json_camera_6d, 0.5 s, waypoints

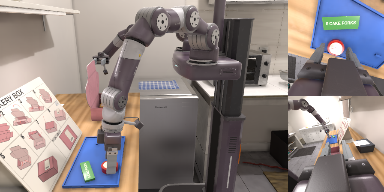R -266 -192 1294, -2 32 -95, -100 1 2, 39. L -112 220 745, -10 95 30, -20 -31 93, 72. Base. Camera 1378, -1 -95 -32
{"right": {"position": [-0.266, -0.192, 1.294], "rotation": [-0.012, -0.949, -0.316, -1.000, 0.006, 0.018], "gripper": 0.039}, "left": {"position": [-0.112, 0.220, 0.745], "rotation": [-0.976, -0.033, -0.217, -0.196, -0.312, 0.929], "gripper": 0.072}, "base": [0.000, 0.000, 0.000]}

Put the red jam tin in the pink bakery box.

{"right": {"position": [-0.266, -0.193, 1.294], "rotation": [-0.011, -0.949, -0.316, -1.000, 0.006, 0.018], "gripper": 0.039}, "left": {"position": [-0.111, 0.229, 0.749], "rotation": [-0.975, -0.039, -0.219, -0.197, -0.312, 0.930], "gripper": 0.072}, "base": [0.000, 0.000, 0.000]}
